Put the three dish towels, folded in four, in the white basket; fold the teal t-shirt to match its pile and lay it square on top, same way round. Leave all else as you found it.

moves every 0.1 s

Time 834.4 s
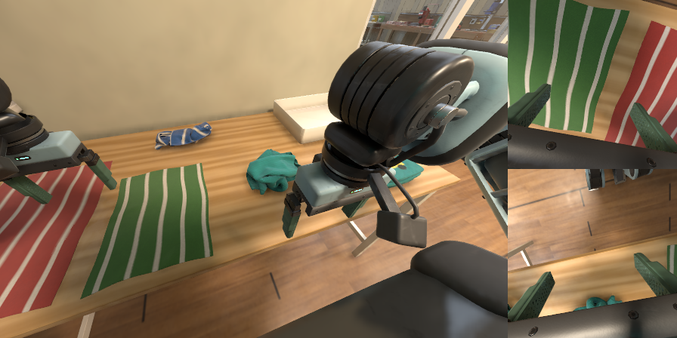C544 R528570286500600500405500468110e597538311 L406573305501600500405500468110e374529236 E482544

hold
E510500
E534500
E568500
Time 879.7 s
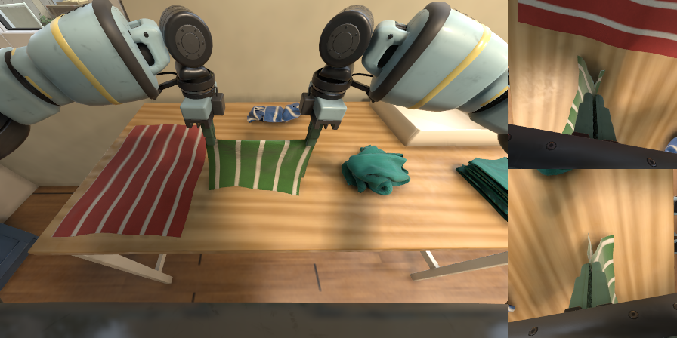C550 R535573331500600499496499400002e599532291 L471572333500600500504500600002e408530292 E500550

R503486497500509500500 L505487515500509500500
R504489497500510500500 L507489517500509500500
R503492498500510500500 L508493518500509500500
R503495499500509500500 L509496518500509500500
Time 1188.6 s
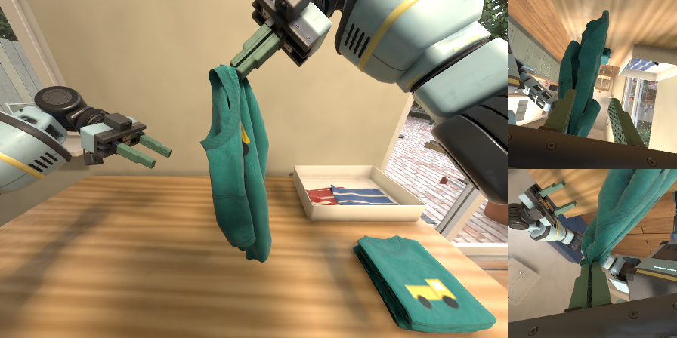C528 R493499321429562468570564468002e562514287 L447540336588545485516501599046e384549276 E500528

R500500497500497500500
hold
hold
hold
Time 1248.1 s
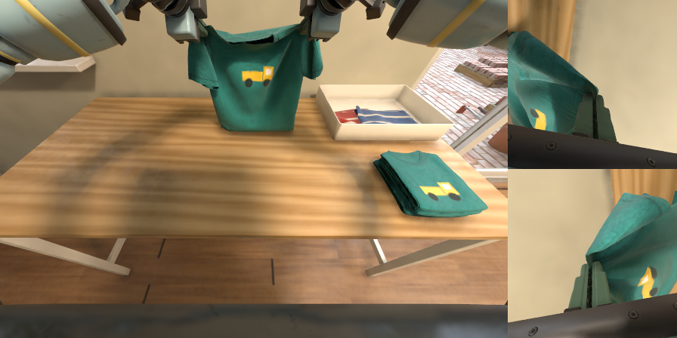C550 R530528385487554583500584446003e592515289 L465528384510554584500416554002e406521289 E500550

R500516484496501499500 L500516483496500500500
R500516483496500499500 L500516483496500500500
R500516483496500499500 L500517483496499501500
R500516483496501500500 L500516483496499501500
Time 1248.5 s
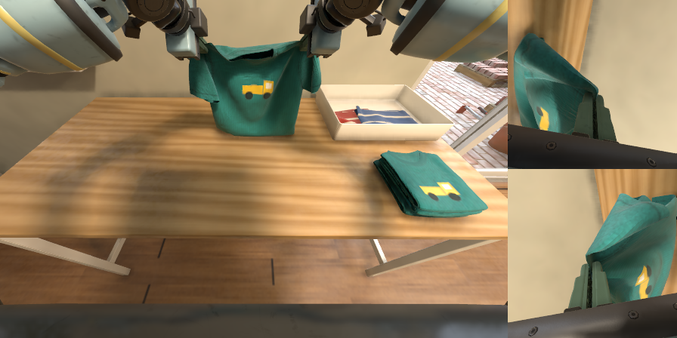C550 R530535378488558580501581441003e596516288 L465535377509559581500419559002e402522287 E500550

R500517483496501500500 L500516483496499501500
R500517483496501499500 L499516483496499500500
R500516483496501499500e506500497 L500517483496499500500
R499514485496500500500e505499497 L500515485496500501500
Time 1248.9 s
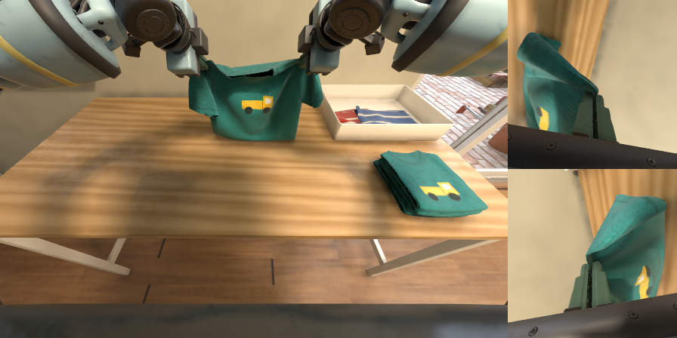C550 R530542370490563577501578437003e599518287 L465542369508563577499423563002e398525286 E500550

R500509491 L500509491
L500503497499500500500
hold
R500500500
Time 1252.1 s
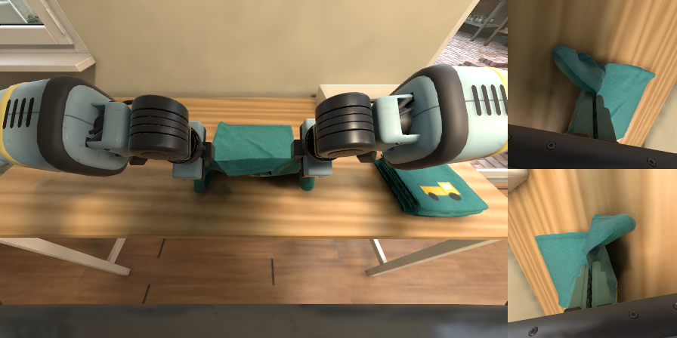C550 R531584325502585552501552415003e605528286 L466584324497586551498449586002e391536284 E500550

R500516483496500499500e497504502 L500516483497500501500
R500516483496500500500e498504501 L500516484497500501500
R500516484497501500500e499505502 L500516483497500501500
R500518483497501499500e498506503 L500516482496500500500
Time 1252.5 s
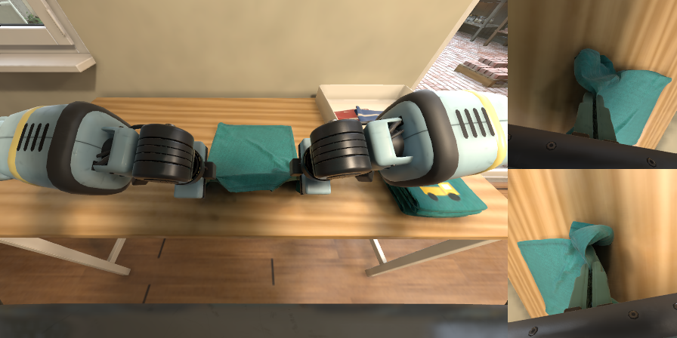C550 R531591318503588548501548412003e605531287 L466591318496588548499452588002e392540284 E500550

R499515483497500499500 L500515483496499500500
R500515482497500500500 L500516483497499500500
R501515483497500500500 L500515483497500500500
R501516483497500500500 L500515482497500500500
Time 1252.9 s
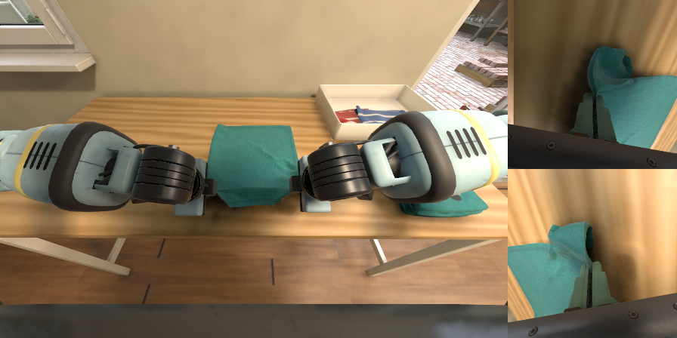C550 R531597311503590544501544410003e605533287 L466598310496590544498456590002e392543284 E500550

R499515482497500500500 L500515482497500500500
R499514482497500500500 L500514482497500500500e502506500
R500513482 L500513482e503503501
R500511483499500500500 L500510483499500500500e502505501
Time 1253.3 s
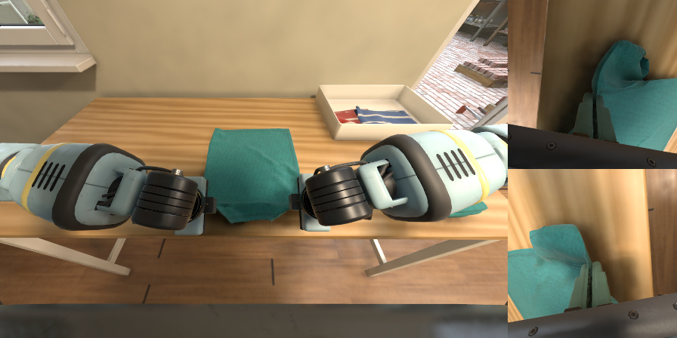C550 R531605302503591541501541409003e604537288 L466605301496591541498459591002e392546285 E500550

R500509484 L500508485
R500506488 L500506488
R500503493 L500504492
hold
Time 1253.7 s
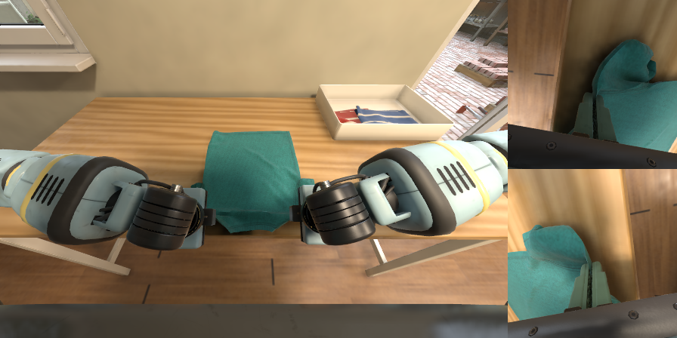C550 R531606298503591541501541409003e603539289 L466607297496591541498459591002e393549285 E500550

hold
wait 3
R500499500500500500521 L500499500500500500522
hold
L500499500
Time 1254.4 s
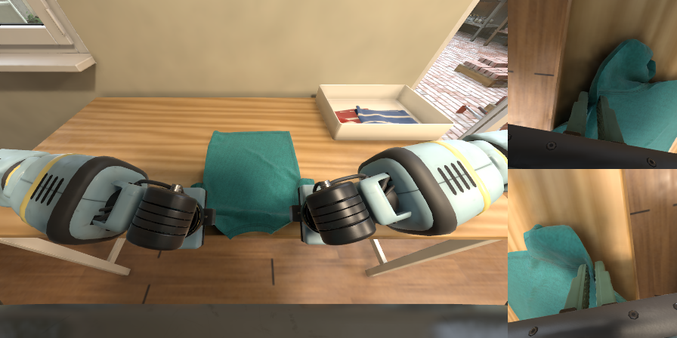C550 R531606298503591541501541409017e603539289 L466606297496591541498459591021e393549285 E500550

R500498499500500500509 L500498499500500500505
R500493493 L500493494
R500487487 L500487487
R501481484 L499483486
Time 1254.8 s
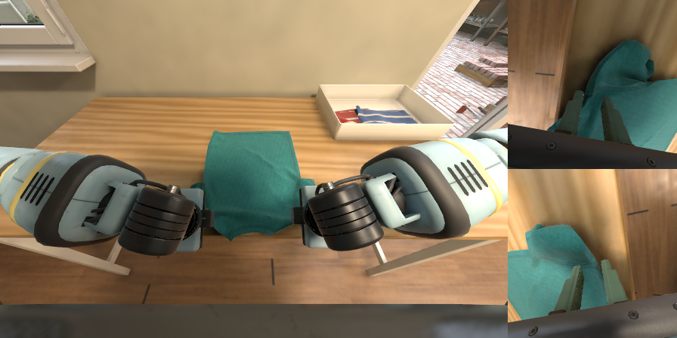C550 R531603295503591541501541409026e603538289 L467603294496591541498459591026e393547285 E500550

R501484489 L498488491
R501492496 L499495497
R500499500499500500503 L500499500499500501503
hold
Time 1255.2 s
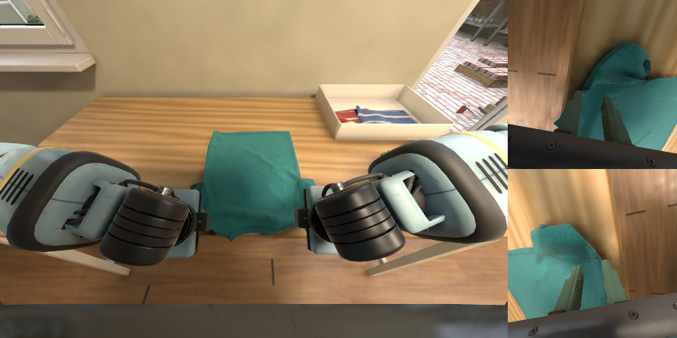C550 R531599292503591540501540409029e603535289 L466600292496591540498460591027e393545285 E500550

L500500500500500500500
hold
hold
R505494502498500501500 L495495502498501499500
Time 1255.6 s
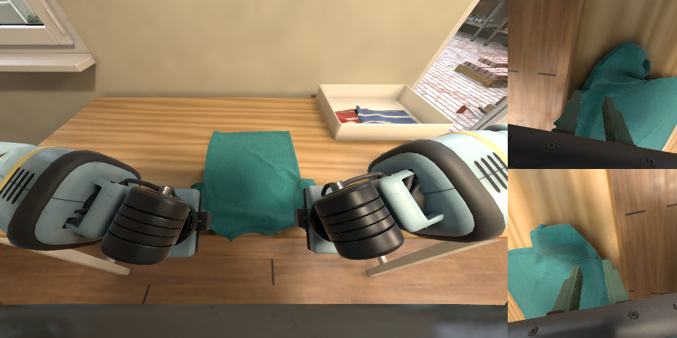C550 R531599292503592540501540408029e603535289 L466600292496591540498460591029e393545285 E500550

R511489503496500502500e520490487 L490489503496501498500
R515485504493499504500 L486484503493501496500
R517483505491498505500 L483482503491502495500
R518482506491499506500 L482481505491502494500
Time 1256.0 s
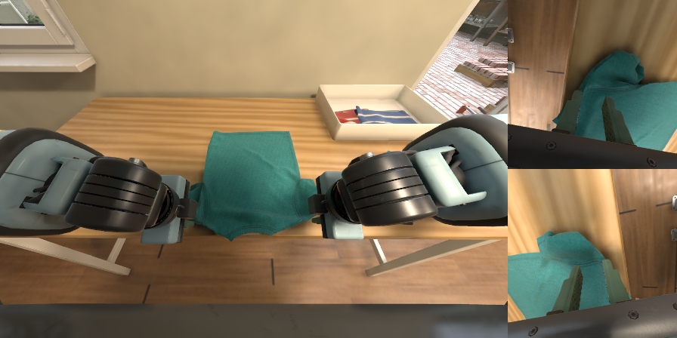C550 R537593294498595531500531405029e615532281 L460594293502595531498469595029e382542278 E500550

R519482507491499505500 L481482507491501494500
R521484510492499505500 L479484510492501496500
R522487513493499504503 L478487513493501497503
R523490515494499503500 L478490515494501497500
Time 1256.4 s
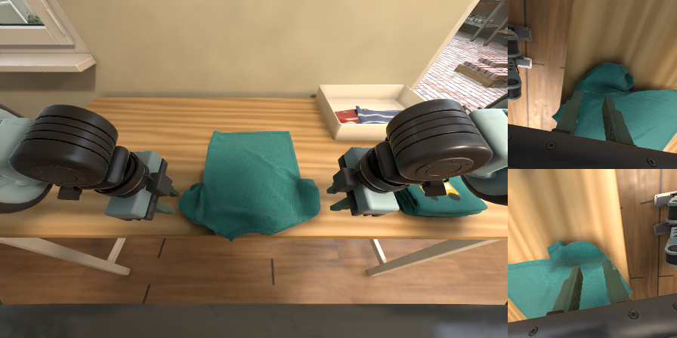C550 R546586298490598519500519402030e626532269 L451587297510598519498481598032e372539267 E500550

R523492517495499503504 L477492517494500497500
R523493518495500503500 L477493518495500497500
R523493518495500503503 L477494518495501497504
R523494518495499502500 L477494519495501497500
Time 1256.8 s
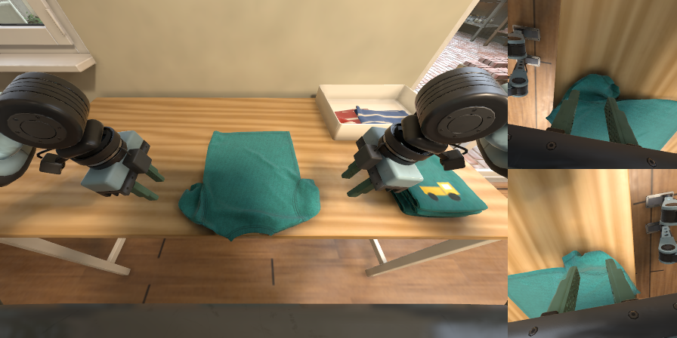C550 R556583306485598511500511401037e631533263 L441583304515598511498489599036e367540260 E500550

R524494519495499502500e505499493 L477494519495500498503e495496493
R522494518495500503500e503499495 L478494517495500498500
R521494516495500503503e502498496 L480494516495500497500
R518495514496500502500e500500500 L483495514496500498500
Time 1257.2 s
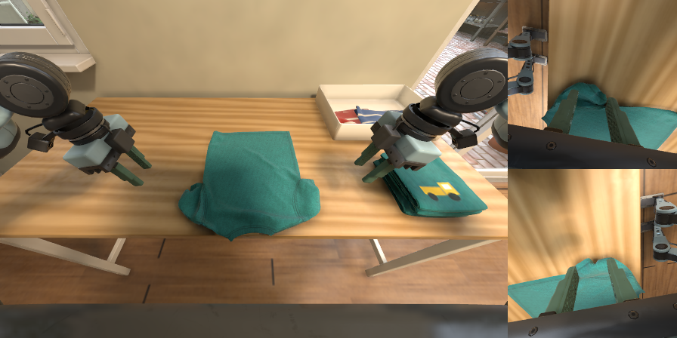C550 R565580313481598502501503400040e633533261 L431580312520598503499497600039e366539257 E500550

R515496511497500501500e500501500 L486496512497500499500
R508498506 L492498507
hold
L500499500500500500500
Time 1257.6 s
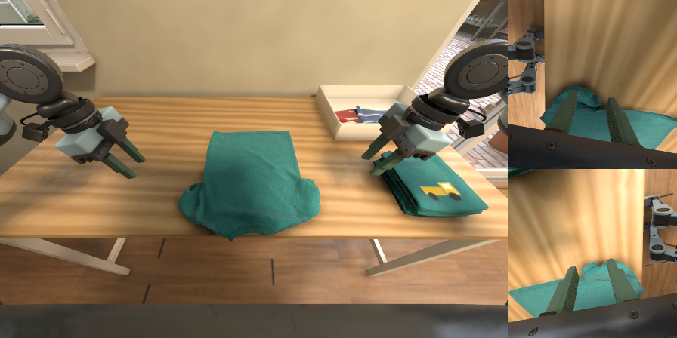C550 R569579316480598500501500400040e633533261 L427579315521598500499500600039e366539258 E500550

R500500500
B501500500
B510501500
B525502500
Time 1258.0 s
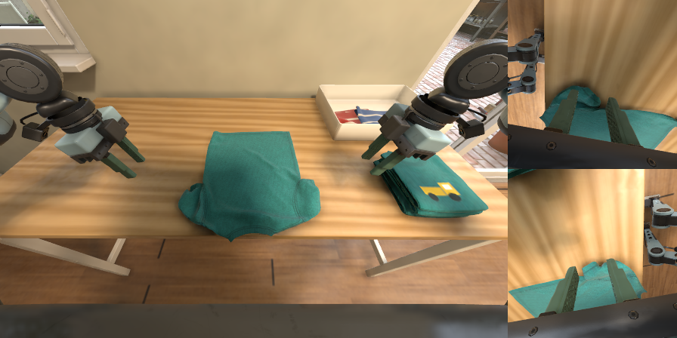C550 R569579317480598500501500400040e633533262 L427579315521598501499500600039e366539259 E500550

B538504500
B542504500
B536504500
B522502500
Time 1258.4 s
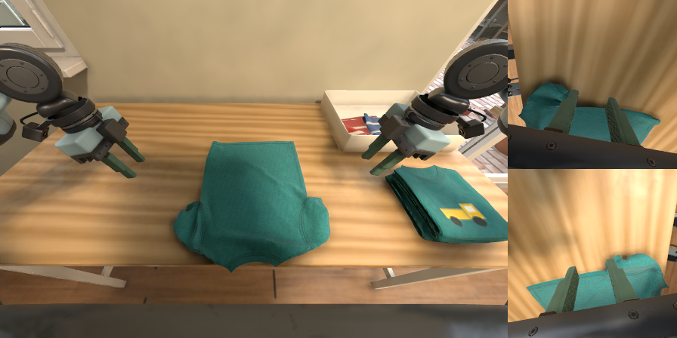C550 R569579316480598500501500400040e633533261 L428579315521598500499500600039e366538258 E500550

hold
hold
hold
hold
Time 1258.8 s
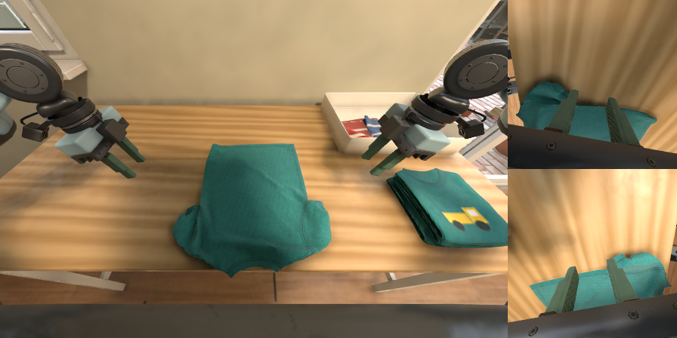C550 R569579317480598500501500400040e633533261 L428579315521598500499500600039e366539258 E500550

hold
hold
hold
E500501
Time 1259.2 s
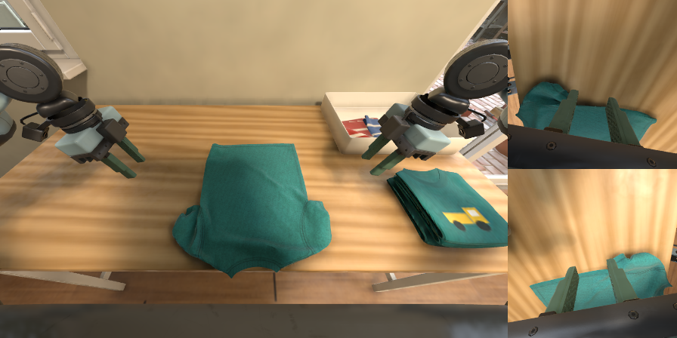C550 R569579316480598500501500400040e633533261 L428579315521598500499500600039e366538258 E500550

E500509
E500519
E500522
hold
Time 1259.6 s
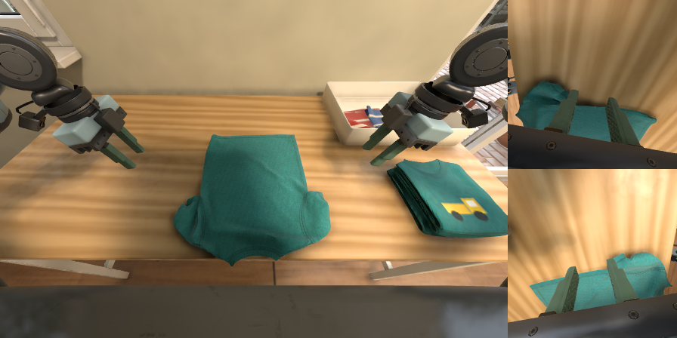C554 R569578317480598500501500400040e633532262 L427578316521598500499500600039e366537259 E500553

hold
hold
hold
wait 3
R488501497 L504501506500497500500
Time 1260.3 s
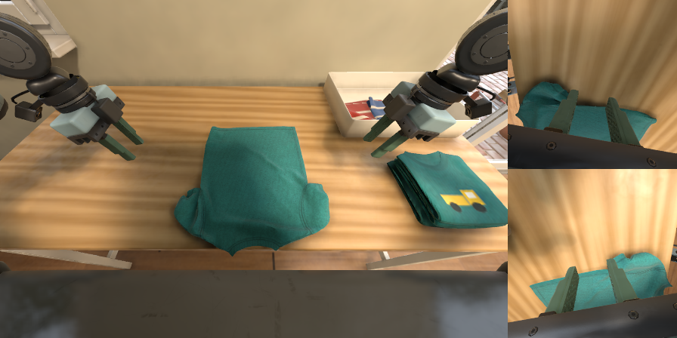C555 R569577318480598500501500400040e633531262 L427577316521598500499500600039e366537259 E500555

R476501495500500501500 L507502512500493500500
R470501494 L509503515501488500500
R467501493500500502503 L509502516501485501500
R464502491 L510502517501484501500
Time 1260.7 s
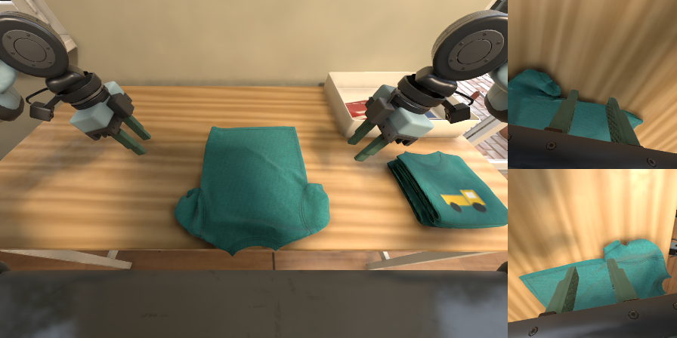C555 R559577315479598500501500400040e629531267 L431578321520598504485499599039e369537263 E500555

R462502491500500502500e484495518 L512502519502484500500
R461502492e483495519 L512503519501484500500
R461501491500500502500e480495520 L511503519501484500500
R460501491e480497520 L511503520502484500500
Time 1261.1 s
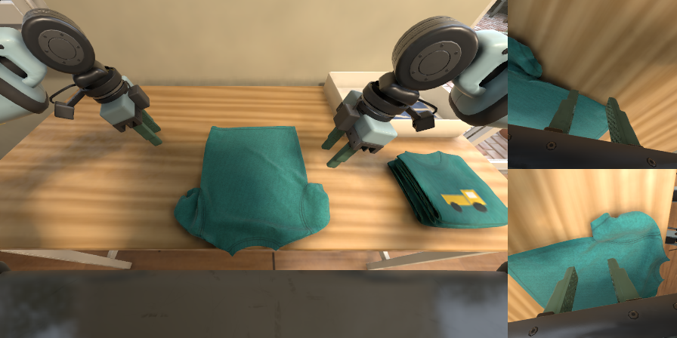C555 R541578311476597500501500400043e622529275 L436579330518598510459498591039e374537270 E500555

R460502491500499502500e478497520 L512503519501484501500
R460502491500499502500e476497520 L511503519501484501500
R461501491500500502503e475496519 L511502520502484500500
R460502490500500502500e473498519 L511503519501484500500
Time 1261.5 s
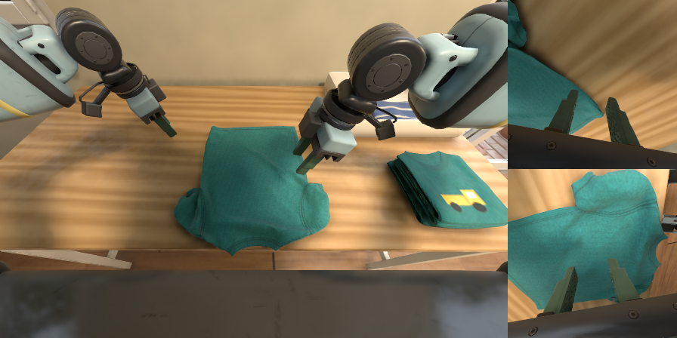C555 R523579307474597500501500400044e611527284 L441581339513598516438496578039e380536276 E500555

R460503491500500502500e472498518 L511504519501484500500
R461503492500500502500e471499517 L511504518501484501500
R461503492500500502500e469499516 L512504518502484501500
R460505491499500502500e469500515 L512506517502484499500
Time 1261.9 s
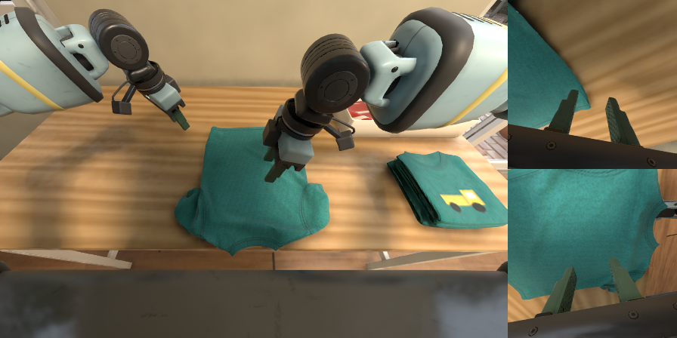C555 R506581303472596500501500400046e597527292 L446583347508598520421494561039e387536282 E500555

R461506491500500502500e467502514 L511508516502484498500
R461507492500500502500e467502512 L511509516503485498500
R461508492500500502503e466502511 L513511515503485498500
R462509492500500502500e464503510 L513512514503485497500
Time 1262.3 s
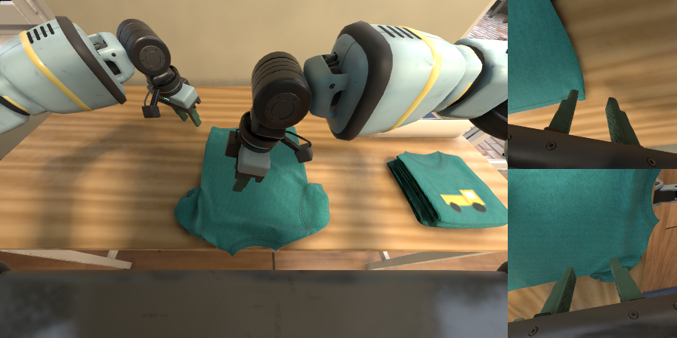C555 R489584299470595499501500400049e582527297 L451587354505597525408495540039e393538286 E500555

R462509492 L512511513503485497497e511503506
R462509493500500502500 L511512513503485497500
R462509493 L512510513504486497500
R465510493500500501500 L511512512503485498500
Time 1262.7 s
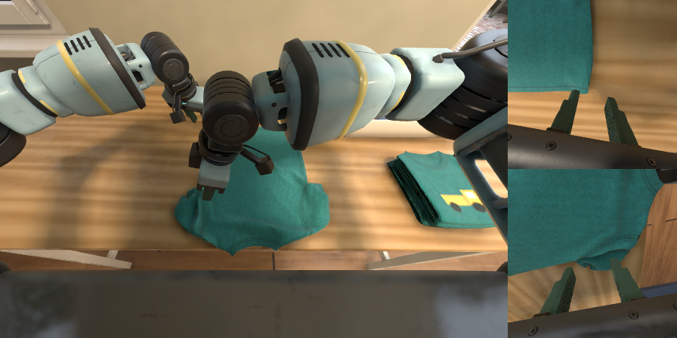C555 R472588296468595499501500400049e566530300 L456592360503595530402497518036e399540290 E500555

R467508493500500502500 L510510512503485498500
R471507494 L509509510502489498500
R475506495 L508508509502492498500
R485504497
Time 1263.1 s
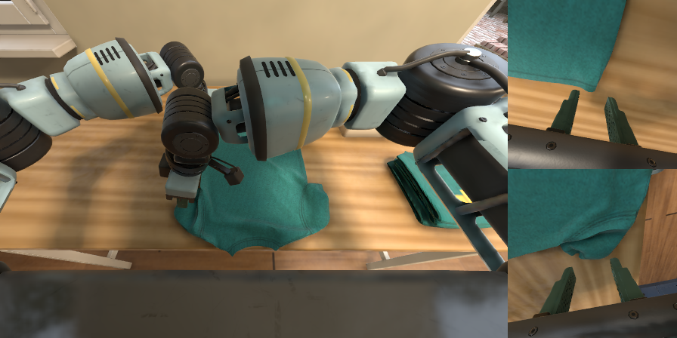C555 R459591293466594499501500400049e554533299 L460596365500594534400500500036e405542292 E500555

R495501499 L501501501
L500500500500500500500
hold
R500501500
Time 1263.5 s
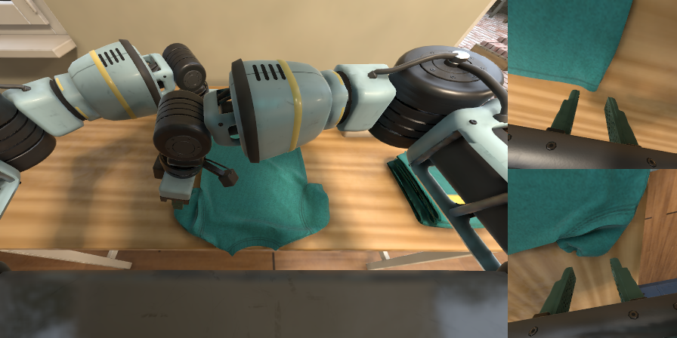C555 R458591293466594499501500400049e553533299 L460596365499594534400500499036e405543293 E500555

R499504500 L501502500
R498507499e499501500 L501505501500500500497
R497511499e497503500 L502508502
R496514500e496507500 L502510503
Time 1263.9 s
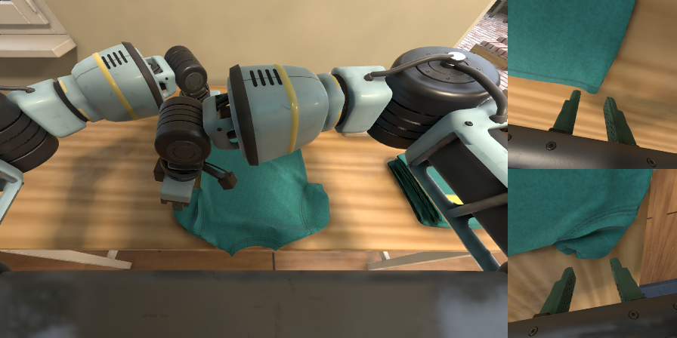C555 R457594292466594499501500400049e552533299 L460598366499594534400500499033e406543293 E500555

R495516500e496509500 L503510503
R495517499e494507499 L503510503
R496517499e494507499 L503511503
R496515499501500501500e497510500 L502510503500500500497
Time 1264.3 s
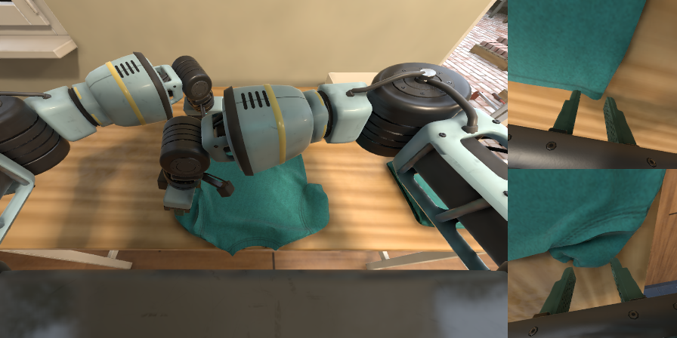C555 R455602292466594499501500400049e549538299 L462603367499594534400500499033e408546294 E500555

R497513499e497509500 L502511502500500500497
R497509499 L501505502
L501501501
R500502500
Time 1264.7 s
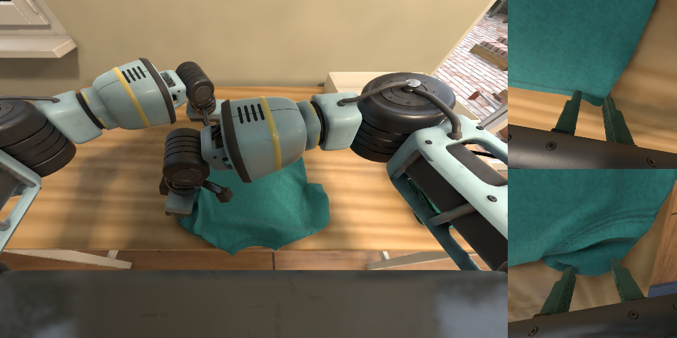C555 R454606292465594500501500400049e548540299 L462606368499594534400500499030e409548294 E500555

L500500500
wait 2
R500501500 L500501500
R500502500 L500502500
R499503500 L500503501
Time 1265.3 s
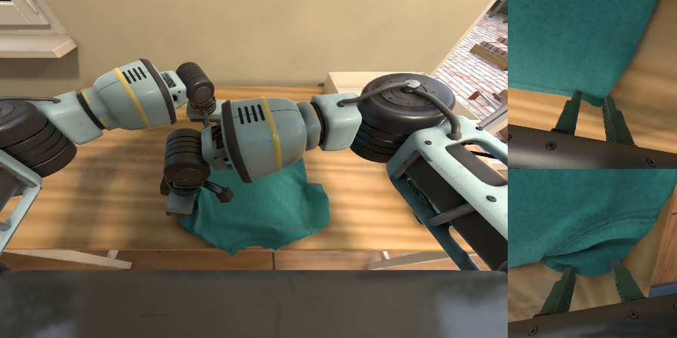C555 R454606292465594500501501400049e548541299 L462606368499594534400500499030e409548294 E500555

R499504500 L500504501
R499504500 L500504501
R500504500 L500504500
R500504500499499499500 L500505500
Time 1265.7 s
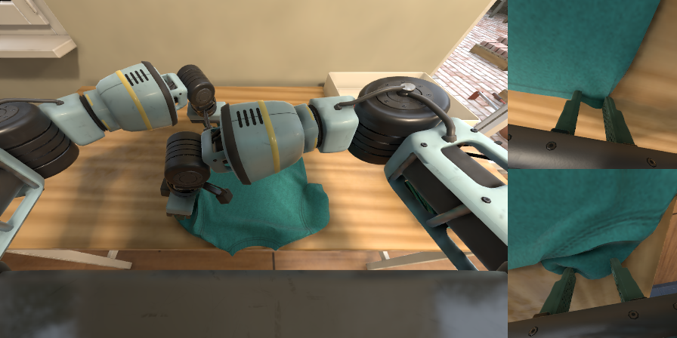C555 R453608292465594500501501400049e548542299 L462608368499594534400500499030e410549294 E500555

R499505500 L500505501
R499505500500500500500 L500504501
R500499500500500500500 L500500500
hold
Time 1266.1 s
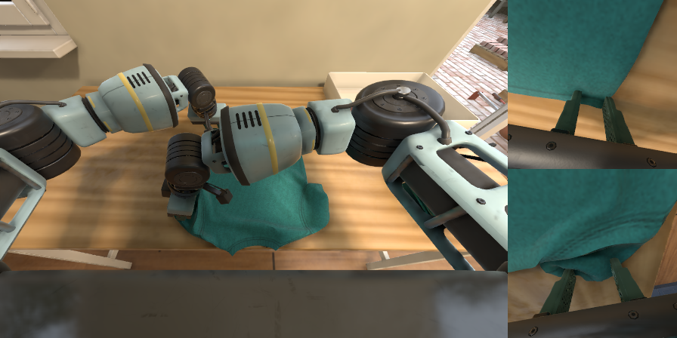C555 R453609292466594499502500400049e547543299 L462609368499594535400500499030e410549294 E500555

hold
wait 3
L500501500
R500501499
R499502499 L500502500
